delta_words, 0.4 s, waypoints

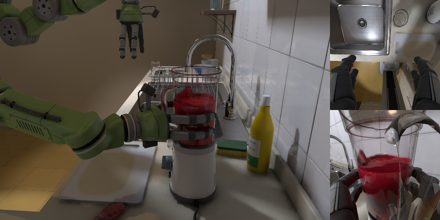R 73 217 587, 89 1 45, 45 1 -89, 90, tips 18 -52 147, 18 54 147, -18 53 148, -18 -50 148. L -108 105 910, 0 100 0, -9 0 -100, 126, tips 18 74 147, 18 -74 147, -18 -74 147, -18 74 147. Camera 419, 0 33 95, 100 0 0

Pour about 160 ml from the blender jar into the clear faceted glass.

R left 44 up 41 away 34 tipaway 0 close 15t501520500i500465497m500466497r500531497 L left 2 up 1 away 1 tipaway 0
